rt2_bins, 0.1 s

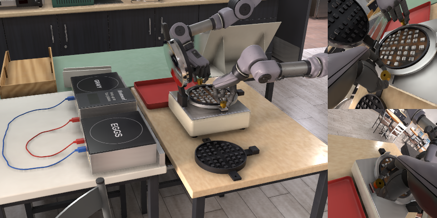R 500 -103 131, 1 -1 -100, -62 78 -1, 11, tips 14 28 124, 22 66 125, 5 44 67, -12 41 59, -27 37 54. L 490 131 131, -1 0 -100, -74 67 1, 12, tips 12 -27 124, 22 -64 125, 5 -44 67, -11 -40 59, -27 -38 53. Base. Camera 1037 1306 747, -23 -86 -45, -97 26 0

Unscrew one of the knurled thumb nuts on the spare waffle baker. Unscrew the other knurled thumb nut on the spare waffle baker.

0 128 128 128 128 127 87 219 128 127 128 128 129 128 128 128 128 128 128 128 128 128 128 128 127 128 128 128 86 222 128 128 128 128 127 128 128 128 128 128 128 128 128 128 128 128 128 128
